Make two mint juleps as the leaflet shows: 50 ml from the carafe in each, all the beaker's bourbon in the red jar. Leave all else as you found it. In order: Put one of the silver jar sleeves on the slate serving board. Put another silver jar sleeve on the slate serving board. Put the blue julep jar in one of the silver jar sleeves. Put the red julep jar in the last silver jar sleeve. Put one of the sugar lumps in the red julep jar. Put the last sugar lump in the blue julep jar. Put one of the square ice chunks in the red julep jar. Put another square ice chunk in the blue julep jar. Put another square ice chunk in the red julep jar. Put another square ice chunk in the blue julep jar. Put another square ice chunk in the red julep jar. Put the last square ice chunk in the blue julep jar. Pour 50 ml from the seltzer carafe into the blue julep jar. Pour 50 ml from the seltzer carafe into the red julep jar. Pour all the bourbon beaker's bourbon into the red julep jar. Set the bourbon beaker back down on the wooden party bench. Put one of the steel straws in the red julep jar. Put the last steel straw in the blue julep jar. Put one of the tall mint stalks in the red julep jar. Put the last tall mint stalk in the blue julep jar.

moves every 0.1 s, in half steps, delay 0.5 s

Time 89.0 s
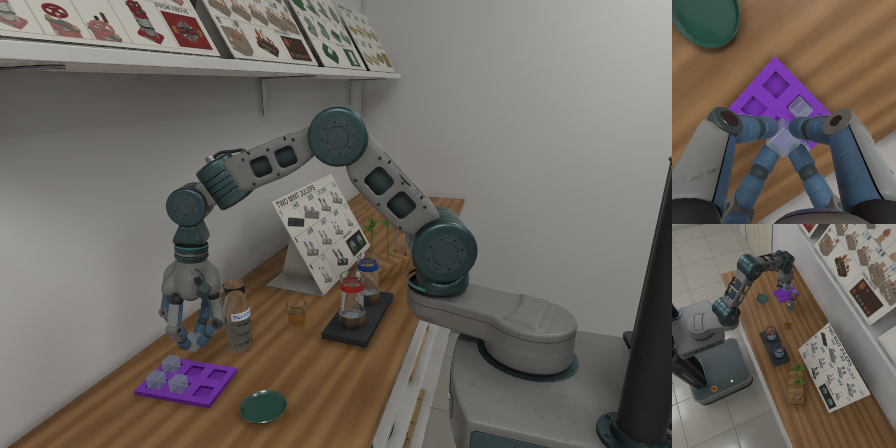C518 R432609428491599495404492527022t500479657i520500657m500520657r479500657e504516432

R591464561502502495500i488498495r511498495e586480533
R592468563502504495500i488498494m500491496r511498495
R591472566i488498494r511498495
R590476568502504495500i488498494r511498495
R589480571i488498494r511498495
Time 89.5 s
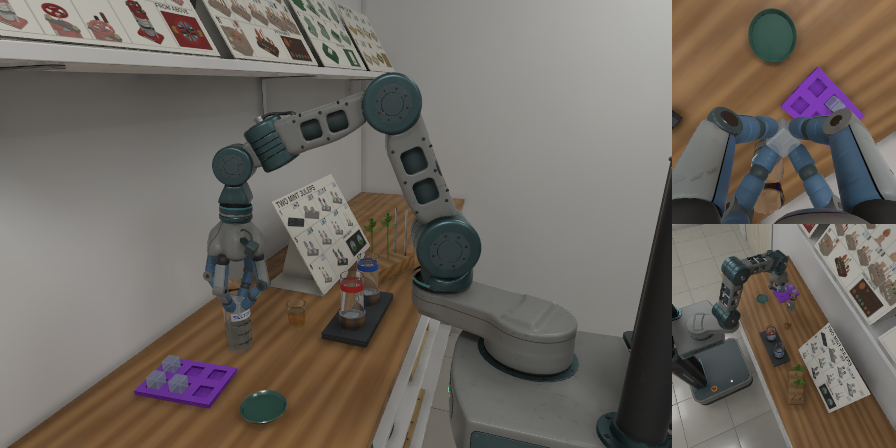C518 R454595438493600496405494529022t500479657i520500657m500520657r479500657e527506438

R588484569502504495500i488498494r511498495
R589490571502504495500i488498494r511498495
R589496571501504493500i488498495r511498495
R586508570i488498495r511498495
R582518565502502495500i488498494r511498494
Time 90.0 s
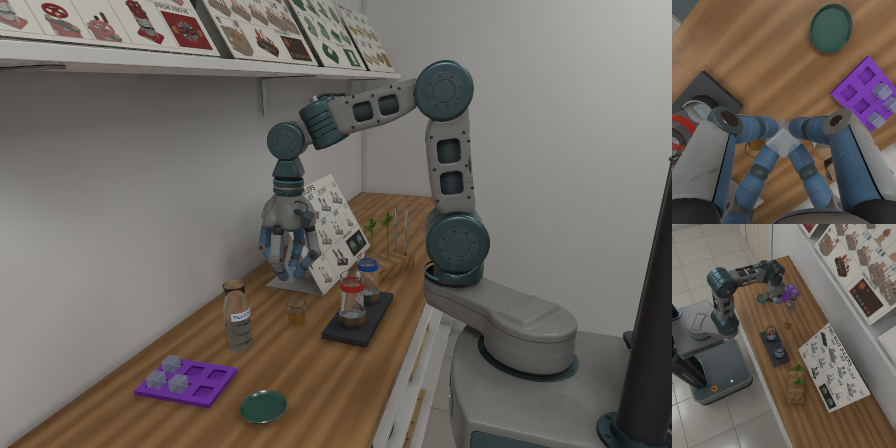C518 R478588455495600498405496532022t500479656i520500657m500520657r479500657e549502443

R563534551503504497500i488498494r511498494
R541546535i488498494r511498495
R520552516501502497500i488498494r511498495
R506550504i488498494r511498495
R500532500i488498494r511498495
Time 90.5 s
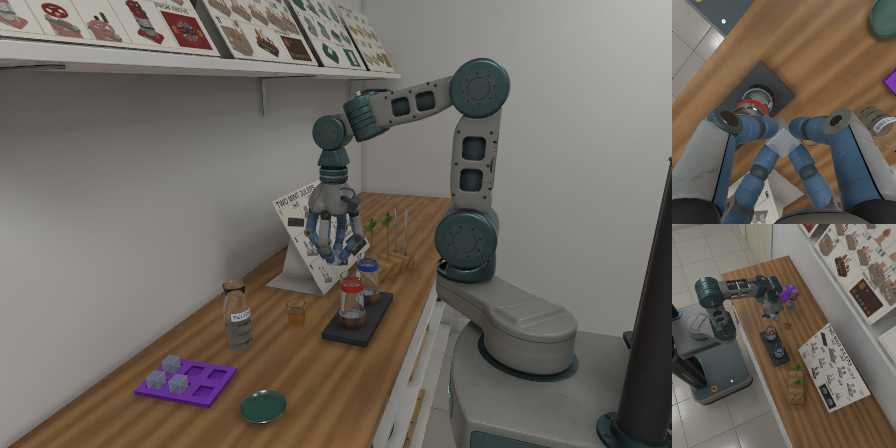C518 R501588473499600499406499534022t500479656i520500657m500520657r479500657e565502445

Ri488498494r511498495
Ri488498494r511498495
Ri488498494r511498495
Ri488498494r511498495
Rt500504498i494499497m500496498r506499497
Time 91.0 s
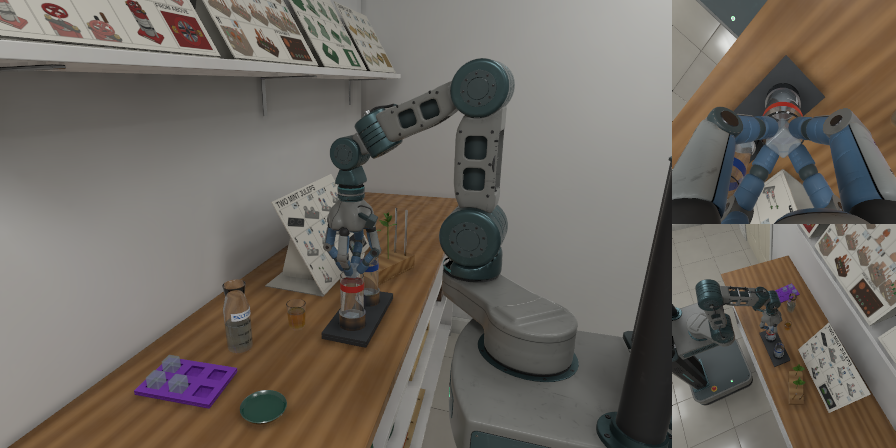C518 R507600477500600500407500536022t500479656i520500657m500520657r479500657e564502447

Rt500499500i500500501m500499500r501500500
Rt500498500i502500500m500502500r498500500
hold
hold
hold
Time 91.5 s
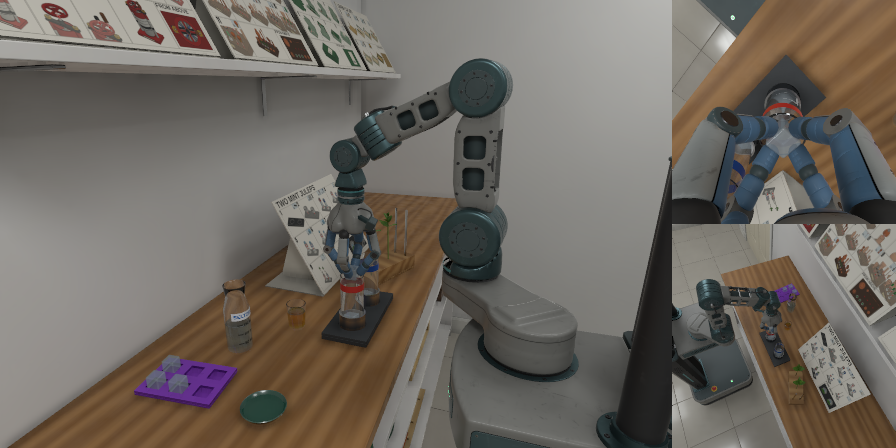C518 R507600477500600500407500536022t500479656i520500657m500520657r479500657e564502447

Ri502500500m500502500r499500500
Rt500499500m500503500
Rt500499501i502500500m500503501r498500501
Rt500499501
Rt500499501i501500500
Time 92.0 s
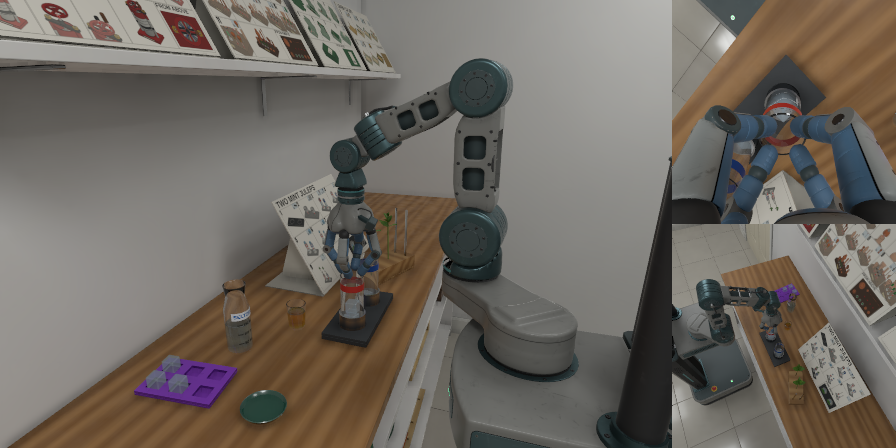C518 R507600477500600500407500536026t500477656i522500657m500522657r477500657e564502447

hold
hold
R499484498
R494468496
R477464482
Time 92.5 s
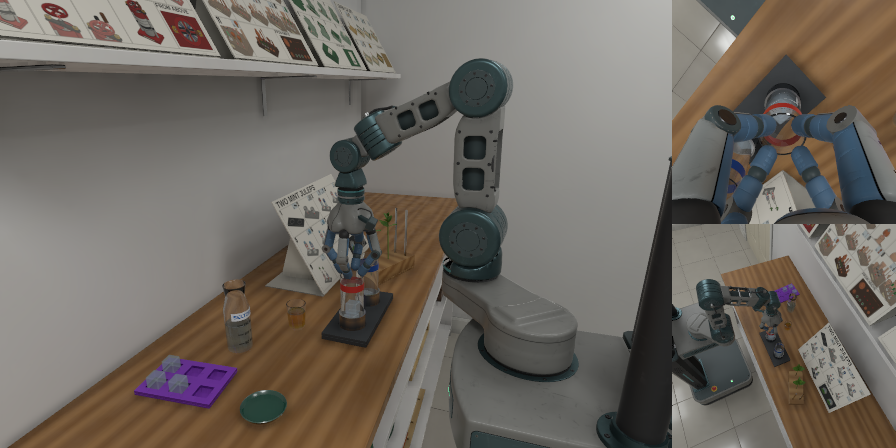C518 R507600477500600500407500536031t500475657i524500657m500525658r476500657e564502447

R455470465500498500500
R432476446
R421480436500498500500
R415486432501498502500
R415492432
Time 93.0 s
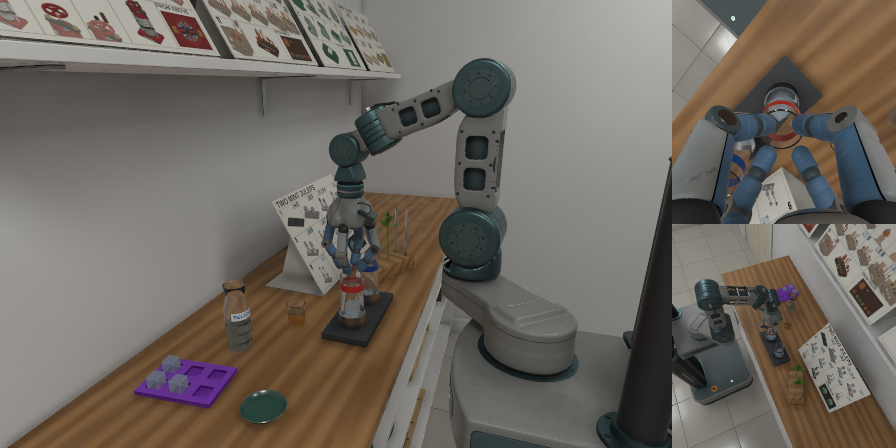C518 R505595476500600500407500536031t500475658i525500657m500525658r475500657e565502446

R415498432499496503500
R415502432
R415510432499496503500
R415518434
R414526436502496504500e423516483
